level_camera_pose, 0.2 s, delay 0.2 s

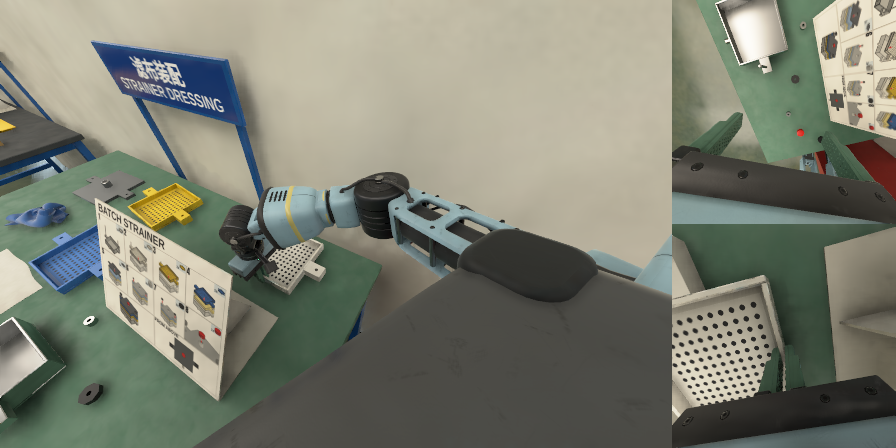R -209 562 338, 0 100 0, -48 0 -88, 6. L -510 208 11, 0 100 0, 85 0 52, 110. Base. Head -32 46. Camera 583, 0 72 70, 100 0 0
R448641335500600500452500412006 L372552253500600500585500552110 B500500500 E500500

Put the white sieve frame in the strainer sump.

R448635335500600500452500412000 L373552253
